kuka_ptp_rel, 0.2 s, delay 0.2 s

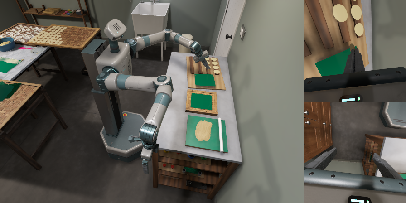R joints 104 4 88 90 76 91 86, 496 -636 1050, 0 0 -100, 0 100 0, 128. L joints 82 58 -80 98 58 -68 -40, 765 412 970, 60 7 -79, 79 8 61, 2. Torso joints 674. Base. Camera 637 -1053 1971, -19 66 -72, 96 26 -1

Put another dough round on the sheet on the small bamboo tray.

R: PTP_REL {A1 -0.07, A2 0.00, A3 0.06, A4 0.03, A5 0.07, A6 -0.06, A7 -0.02}
L: PTP_REL {A1 0.48, A2 -4.30, A3 -0.82, A4 -0.08, A5 -1.04, A6 -0.52, A7 1.67}
L: GRIP(3.9)
SET_torso({t1 0.9})
